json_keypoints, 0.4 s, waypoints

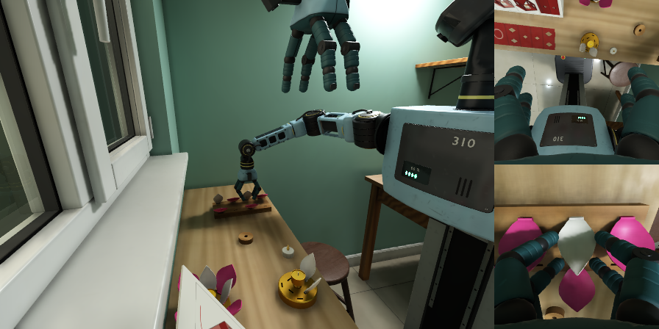R 364 -585 59, 0 0 -100, -100 8 0, 39, tips 19 -28 131, 19 28 131, -19 24 130, -19 -24 130. L 411 -28 512, 0 0 -100, 0 -100 0, 112, tips 19 66 131, 19 -66 131, -19 -66 131, -19 66 131. Base. Camera 631 314 498, -27 -92 -30, -96 29 -3
{"right": {"points": [363.9, -584.7, 178.9, 393.7, -587.3, 59.0, 334.4, -582.8, 58.9], "thumb": [18.8, -27.6, 131.1], "index": [18.6, 28.1, 130.9], "middle": [-18.6, 23.5, 130.4], "ring": [-18.6, -23.7, 130.4]}, "left": {"points": [411.5, -28.7, 631.8, 411.3, -94.3, 511.7, 411.3, 37.4, 511.9], "thumb": [18.6, 66.1, 131.0], "index": [18.6, -66.1, 131.0], "middle": [-18.6, -66.1, 131.0], "ring": [-18.6, 66.1, 131.0]}, "base": [0.0, 0.0, 0.000]}

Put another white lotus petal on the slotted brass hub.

{"right": {"points": [365.1, -575.9, 224.5, 387.2, -576.1, 104.5, 343.0, -576.1, 104.5], "thumb": [18.8, -24.6, 130.7], "index": [18.6, 24.2, 130.3], "middle": [-18.6, 23.2, 130.4], "ring": [-18.6, -23.4, 130.4]}, "left": {"points": [411.2, -28.7, 631.8, 411.0, -94.3, 511.6, 411.0, 37.4, 511.9]}}
